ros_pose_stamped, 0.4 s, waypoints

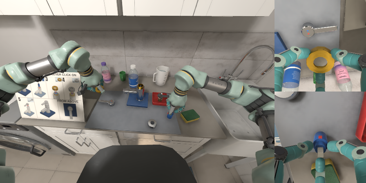R 431 -213 79, 0 0 -100, 79 -61 0, 29, tips 0 -22 147, 19 11 146, -19 11 146. L 519 214 180, 33 0 -94, -25 96 -9, 40, tips 0 28 145, 24 -14 146, -25 -14 146. Base. Head -1 42. Camera 110 -1 529, 74 -1 -67, -2 -100 0
right_pose: {position: {x: 0.4306, y: -0.2128, z: 0.0788}, orientation: {x: 0.896, y: 0.443, z: 0.000, w: 0.000}}
right_gripper: {position: 0.0285}
right_thumb: {thumb_x: 0.0000, thumb_y: -0.0222, thumb_z: 0.1466}
right_index: {index_x: 0.0193, index_y: 0.0114, index_z: 0.1464}
right_middle: {middle_x: -0.0192, middle_y: 0.0113, middle_z: 0.1465}
left_pose: {position: {x: 0.5191, y: 0.2138, z: 0.1800}, orientation: {x: -0.133, y: 0.977, z: -0.025, w: 0.167}}
left_gripper: {position: 0.0399}
left_thumb: {thumb_x: 0.0000, thumb_y: 0.0280, thumb_z: 0.1453}
left_index: {index_x: 0.0239, index_y: -0.0135, index_z: 0.1463}
left_middle: {middle_x: -0.0246, middle_y: -0.0141, middle_z: 0.1457}
base: {forward: 0.0000, left: 0.0000, turn_left: 0.000}
head: {pan: -0.016, tilt: 0.736}

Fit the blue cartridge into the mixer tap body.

right_pose: {position: {x: 0.4307, y: -0.2130, z: 0.0675}, orientation: {x: 0.897, y: 0.442, z: 0.001, w: -0.001}}
right_gripper: {position: 0.0145}
right_thumb: {thumb_x: 0.0000, thumb_y: -0.0143, thumb_z: 0.1466}
right_index: {index_x: 0.0132, index_y: 0.0073, index_z: 0.1465}
right_middle: {middle_x: -0.0131, middle_y: 0.0071, middle_z: 0.1465}
left_pose: {position: {x: 0.5189, y: 0.2143, z: 0.1803}, orientation: {x: -0.133, y: 0.977, z: -0.025, w: 0.167}}
left_gripper: {position: 0.0252}
left_thumb: {thumb_x: 0.0000, thumb_y: -0.0021, thumb_z: 0.1299}
left_index: {index_x: -0.0103, index_y: 0.0076, index_z: 0.1246}
left_middle: {middle_x: 0.0111, middle_y: 0.0089, middle_z: 0.1206}
base: {forward: 0.0000, left: -0.0007, turn_left: 0.000}
